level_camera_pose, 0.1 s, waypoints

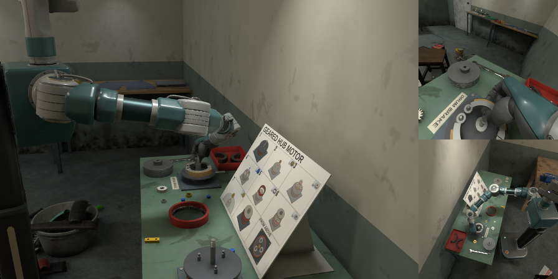R -55 528 1278, -36 92 -15, -38 0 92, 5, tips 15 34 123, 16 64 125, 7 45 63, -10 42 56, -22 41 51. Base. Camera 585, 0 32 95, 100 -1 0
R486632570464592485462500592005t500500500i500500500m500500500r500500500l500500500 B500500500

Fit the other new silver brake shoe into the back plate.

R486632570463592484461500592011t500494500i500501499m500499501r500499501l501499501
